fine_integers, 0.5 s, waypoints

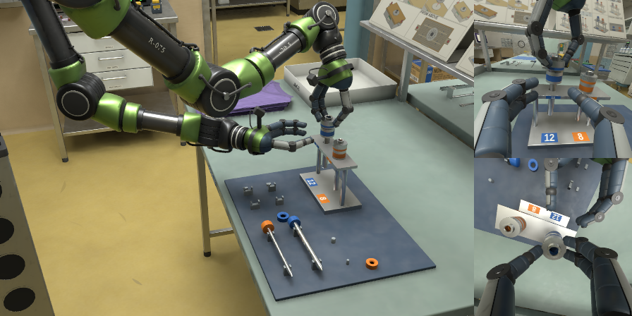R 668 -180 207, -6 2 -100, -14 99 3, 28, tips 0 -23 144, 12 23 147, -12 21 146. L 609 -153 165, 93 -37 0, -37 -93 0, 45, tips 0 32 146, 12 -30 147, -12 -30 146. Base. Camera -81 -1025 735, 43 75 -50, 86 -51 -2
66773,-17952,20715,2242,-30792,-343,2805,0,-2297,14444,1152,2289,14651,-1152,2147,14600,60908,-15317,16531,20112,-3868,20221,4496,0,3178,14568,1151,-3032,14671,-1152,-3022,14649,0,0,0

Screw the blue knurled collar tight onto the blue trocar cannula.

66789,-17895,20735,2240,-30791,-327,1292,0,-270,13638,1151,313,13973,-1151,589,14098,65037,-17045,16257,20215,-3921,20157,4510,0,3137,14594,1152,-3048,14669,-1151,-3006,14724,-1,-1,2
